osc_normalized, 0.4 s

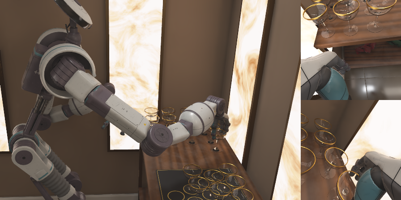R 886 -163 836, 0 0 -100, 88 48 0, 74, tips 21 11 154, 30 106 155, 6 104 155. L 365 209 747, -42 -26 -87, -89 -8 46, 119, tips 21 14 152, 30 -130 154, 6 -130 154. Base. Camera -86 -1654 1732, 32 87 -38, 94 -33 4

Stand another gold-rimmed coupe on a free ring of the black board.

[-0.270, -0.221, 0.331, -0.001, 0.007, 0.104, 0.03, 0.000, 0.009, -0.006, 0.001, -0.011, -0.006, -0.001, -0.019, -0.006, 0.000, 0.000, 0.000, 0.000, 0.000, 0.000, -1.00, 0.000, 0.000, 0.000, 0.000, 0.000, 0.000, 0.000, 0.000, 0.000, 0.000, 0.000, 0.000]
